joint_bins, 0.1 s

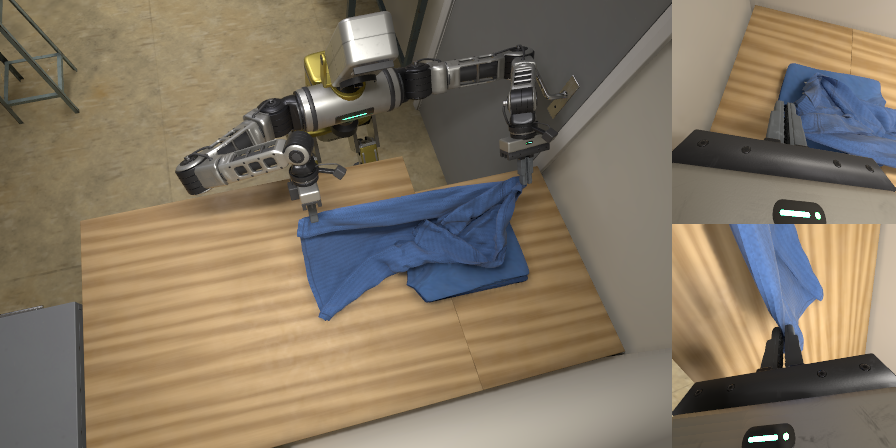R joints 114 56 -71 121 -81 105 -18, 384 -211 205, 43 1 -90, 90 -9 43, 5. L joints 128 79 -94 116 -97 81 32, 460 357 217, 71 2 -71, -5 -100 -8, 3. Torso joints 230. Base. Camera 805 -319 1223, -35 14 -93, 32 95 3

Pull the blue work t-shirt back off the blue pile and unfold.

135 129 128 126 123 129 124 0 130 124 130 125 127 128 128 5 128 128 128 128
